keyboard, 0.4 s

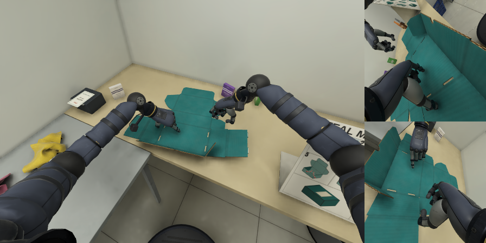R 178 507 445, 11 99 -12, -80 15 58, 19, tips 16 23 106, 17 71 108, 6 43 74, -10 40 66, -22 39 60. L -68 589 469, 9 95 29, -96 1 26, 66, tips 16 10 123, 15 -99 125, 6 -44 74, -10 -40 66, -21 -39 60. Base. Head 6 49. Camera 604, 0 75 66, 100 0 0

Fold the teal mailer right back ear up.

R> d15 f28 w40 i5 q12 j8 L> x15
